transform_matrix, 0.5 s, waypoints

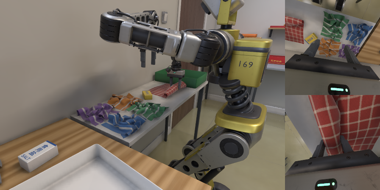R 372 -263 34, -3 0 -100, 100 4 -3, 49. L 352 96 252, 0 0 -100, -4 100 0, 79. Base. Camera -150 805 413, 57 -75 -35, -79 -61 1
right matrix: -0.042 0.999 -0.033 0.372 0.999 0.042 -0.002 -0.263 0.000 -0.033 -0.999 0.034; gripper: 0.049
left matrix: -0.999 -0.038 -0.001 0.352 -0.038 0.999 0.003 0.096 0.001 0.003 -1.000 0.252; gripper: 0.079
base: 0.000 0.000 0.000

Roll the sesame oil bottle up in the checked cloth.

right matrix: -0.041 0.936 -0.350 0.378 0.999 0.039 -0.015 -0.263 0.000 -0.351 -0.936 0.035; gripper: 0.044
left matrix: -0.999 -0.038 -0.001 0.352 -0.038 0.999 0.002 0.096 0.001 0.002 -1.000 0.252
